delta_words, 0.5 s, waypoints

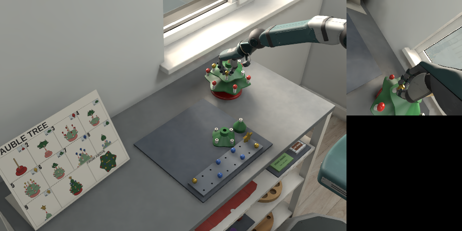R 225 1042 1373, 6 99 10, -86 0 52, 9, tips 15 36 124, 24 60 125, 6 61 124. Camera 1195, 0 68 73, 100 0 0

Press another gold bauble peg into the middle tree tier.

R right 1 down 6 tipaway 0 close 9t503524490i497487495m500489495
